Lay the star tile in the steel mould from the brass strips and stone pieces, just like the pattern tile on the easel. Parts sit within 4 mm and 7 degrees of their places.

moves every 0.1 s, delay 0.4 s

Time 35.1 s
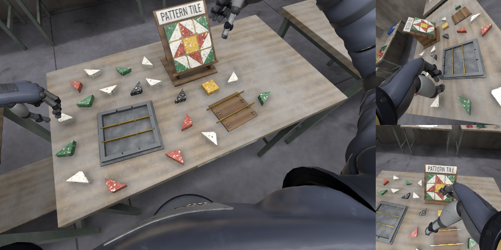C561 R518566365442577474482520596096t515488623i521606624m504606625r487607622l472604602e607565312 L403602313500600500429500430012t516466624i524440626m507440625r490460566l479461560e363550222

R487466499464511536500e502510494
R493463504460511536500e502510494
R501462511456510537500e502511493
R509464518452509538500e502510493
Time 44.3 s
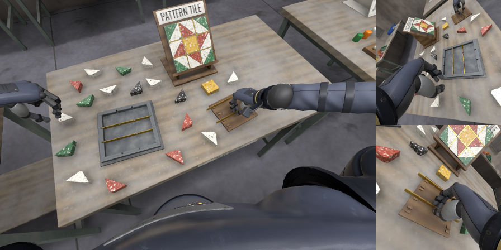C561 R550643346500600500449500586001t515539625i524555625m506554626r490541566l479539560e625556293 L403602313500600500429500430012t516466624i524440626m507440625r490460566l479461560e363550222

Ri499497499m500495498
Rr500500497l500500497
Rr500500497l500500497
hold
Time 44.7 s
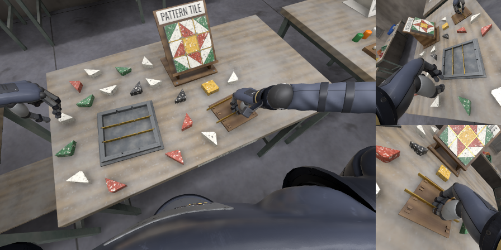C561 R550643346500600500449500586000t515539624i523554625m506554626r490541566l479539559e625556293 L403602313500600500429500430012t516466624i524440626m507440625r490460566l479461560e363550222

Rr500500497l501501498
hold
R500497500
R500491500r499501498l500501499
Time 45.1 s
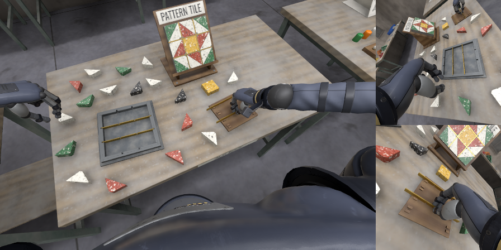C561 R550643346500600500449500586000t515540624i523554626m507554626r490540561l479539555e625556293 L403602313500600500429500430012t516466624i524440626m507440625r490460566l479461560e363550222

R497484500500497500500
R493480498500492500500
R482477496500488500500
R468476494500485500500e491495515
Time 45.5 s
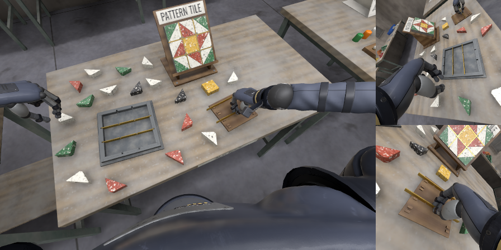C561 R550642346500600500449500586000t515540625i523554626m507554626r491541559l479540553e626555292 L403602313500600500429500430012t516466624i524440626m507440625r490460566l479461560e363550222

R457478493500484500500e485497524
R451483492500483500500e479500530
R449489491500483500500e473502534
R448493491500483500500
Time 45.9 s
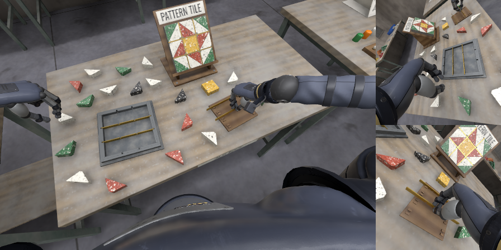C561 R544633345500600500438500578000t516540625i523554626m507553626r490541558l479541553e625553294 L403602313500600500429500430012t516466624i524440626m507440625r490460566l479461560e363550222

R448495491500484500500
R448497491500484500500
R448498490500483501500
R448499490500483501500e457500529
